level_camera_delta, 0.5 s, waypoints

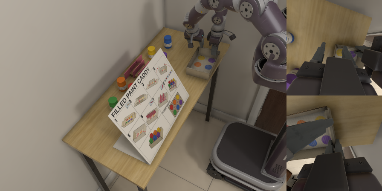R 310 927 1097, 0 100 -1, 47 1 88, 11. L 213 895 1141, 23 92 33, 88 -5 -47, 57. Base. Camera 969, -8 75 65, 99 10 0

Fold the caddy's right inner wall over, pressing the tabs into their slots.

R497500493502499499521 B500500500
